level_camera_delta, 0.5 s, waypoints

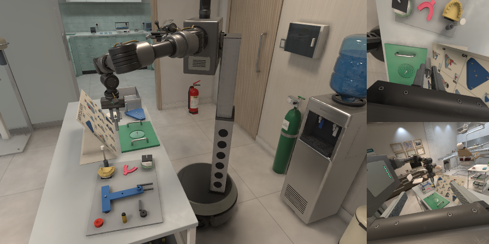R -204 235 1671, -20 7 -98, -98 2 20, 110. L -348 539 1000, -1 100 -1, -97 -1 -23, 16. Base. Camera 749, 0 48 88, 100 0 0

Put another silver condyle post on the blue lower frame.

R500500500 L487501700501434500484 B500500500
